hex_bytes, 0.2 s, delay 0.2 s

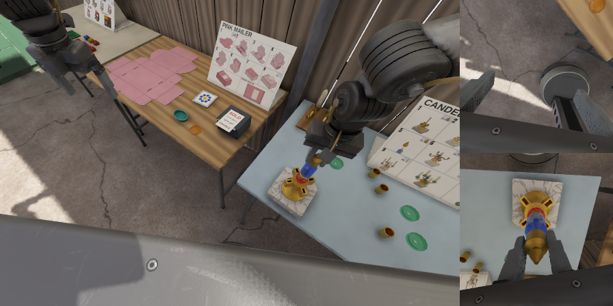R 235 434 259, 0 100 1, -93 0 37, 28. L -366 322 402, 0 100 0, 99 0 -12, 110. Base. Camera 686, 0 84 54, 100 0 0

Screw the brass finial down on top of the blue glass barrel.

7FE7FA80C802814BB2FFF800800800800800800000800800800
